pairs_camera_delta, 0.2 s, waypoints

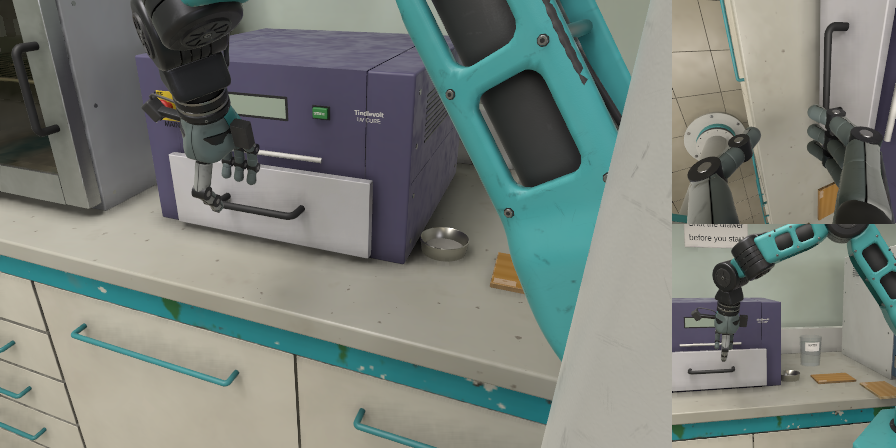R -143 -48 679, 5 65 76, 37 -71 59, 42, tips 0 -29 121, 19 28 123, 0 28 123, -19 28 123. Camera 431, -1 -89 -45

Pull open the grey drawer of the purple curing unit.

position x=-5 y=-8 z=+52 rotation rx=+2.7 ry=+2.6 rz=-4.2 grip=+2 thumb thumb_x=+0 thumb_y=-1 thumb_z=+0 index index_x=+0 index_y=+1 index_z=+0 middle middle_x=+0 middle_y=+1 middle_z=+0 ring ring_x=+0 ring_y=+1 ring_z=+0
